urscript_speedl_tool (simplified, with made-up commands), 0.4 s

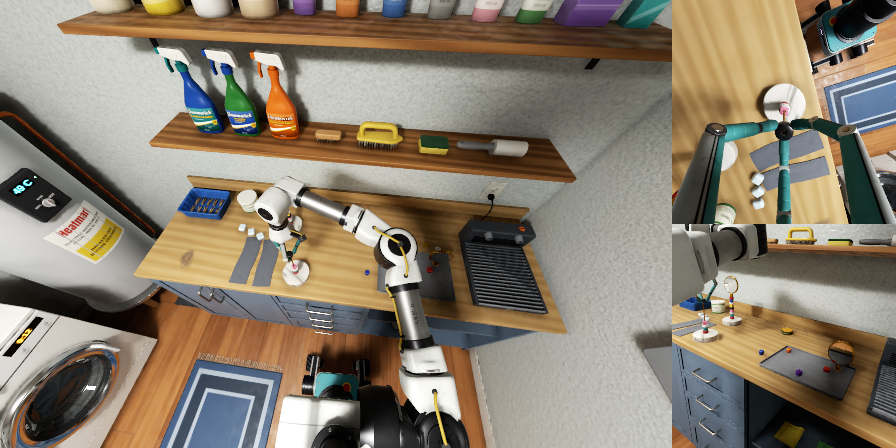R -179 773 406, 0 100 0, -82 0 -57, 20, tips 0 -15 198, 14 9 199, -15 9 199. Camera 968, 0 82 58, 100 0 0

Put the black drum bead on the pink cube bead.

speedl(in_tool([0.000, -0.002, 0.021, 0.00, 0.00, 0.00]), a=5)
rq_move(247)
set_thumb([0.000, 0.000, 0.000])
set_index([0.000, 0.000, 0.000])
set_middle([0.000, 0.000, 0.000])
